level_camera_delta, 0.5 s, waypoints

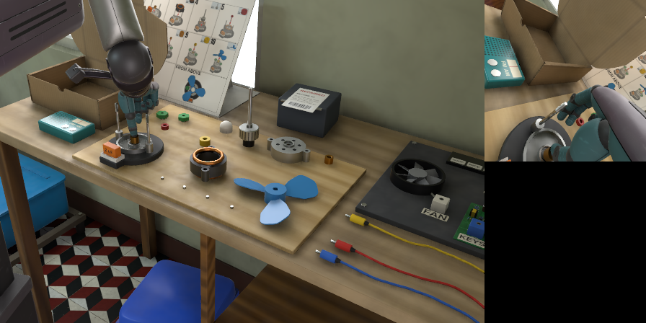R -215 522 1019, -2 99 13, -11 -13 99, 33, tips 14 21 124, 24 69 126, 6 69 125, -10 40 66, -21 39 60. Base. Camera 583, 2 51 86, 100 -3 0

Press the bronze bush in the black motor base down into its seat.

R500500500500500500496t501504500i500500500m500500500l500500500 B500500500
